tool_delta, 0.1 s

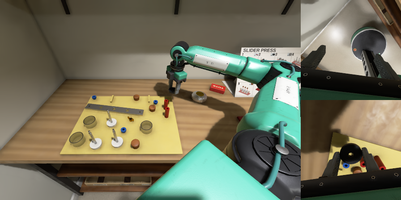R 129 414 558, -1 100 1, 45 1 -89, 49. L -460 198 -61, 0 100 0, 80 0 61, 110. Base. Head -37 42. Camera 526, 0 67 75, 100 0 0

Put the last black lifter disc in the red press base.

R543534499499501489489 L500500500500500500500 B500500500 E501500
